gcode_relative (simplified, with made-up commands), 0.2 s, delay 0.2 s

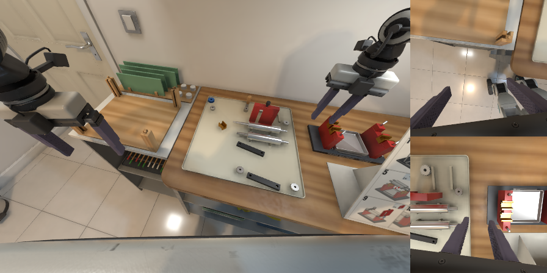R 491 -417 138, 0 -1 -100, -40 -91 1, 45. L 350 290 169, 0 0 -100, 0 -100 0, 128. Base. Camera 145 -1 492, 61 -1 -80, -2 -100 0

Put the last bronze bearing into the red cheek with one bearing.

T1 G91 G1 X10.5 Y43.1 Z-9.1 A0.1 B0.1 C-4.4 S44.6
